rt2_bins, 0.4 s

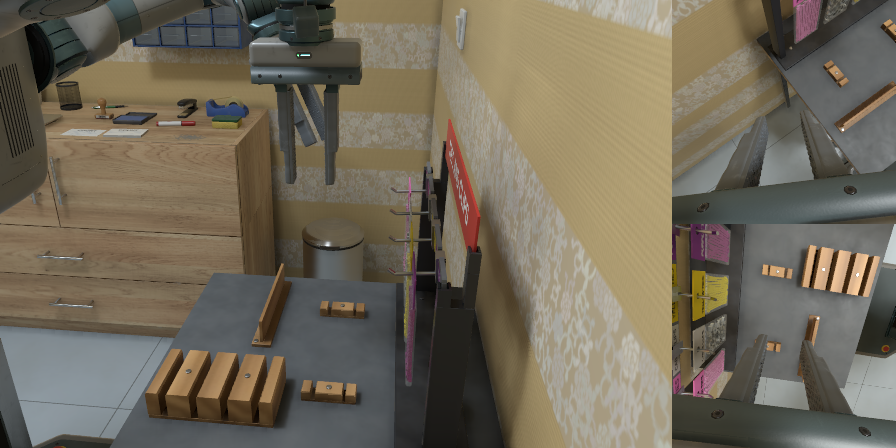R 577 -27 289, 2 0 -100, -100 -1 -2, 40. L 542 277 250, 44 -23 -87, -46 -89 0, 40. Base. Camera 683 -710 540, -10 90 -42, 99 11 1

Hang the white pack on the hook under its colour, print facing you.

0 124 126 129 128 128 128 176 128 128 128 128 128 128 176 128 128 128
